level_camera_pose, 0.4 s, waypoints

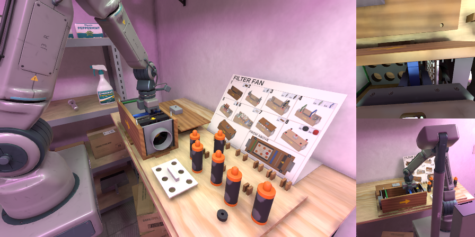R -130 320 643, 0 100 0, 50 0 -87, 24. Base. Camera 416, -2 42 91, 100 4 0
R467580411500600500550500413024 B500500500

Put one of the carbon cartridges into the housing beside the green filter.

R467579411500600500550500413024
